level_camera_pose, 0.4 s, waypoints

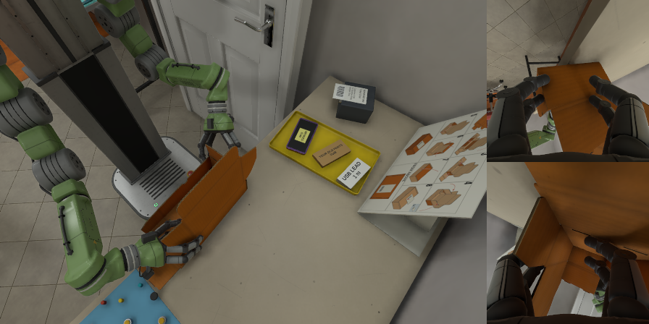R -178 737 186, 76 48 44, -63 40 67, 53, tips 18 -36 147, 18 33 147, -18 36 147, -18 -40 147. L -103 721 423, 2 65 -76, 89 -36 -29, 60, tips 18 40 147, 18 -36 146, -18 -47 146, -18 45 146. Base. Camera 1578, -4 87 50, 100 4 0
R455684296576548544437540567053t500500500i500500500m500500500r500500500 L474680356502565424589464471060t500500500i500500500m500500500r500500500 B500500500

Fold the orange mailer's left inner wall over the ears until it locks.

R456687298575549544436540566082t500499500i500528499r500515498 L474680356503565424591466474083i500477501m500520499r500488500
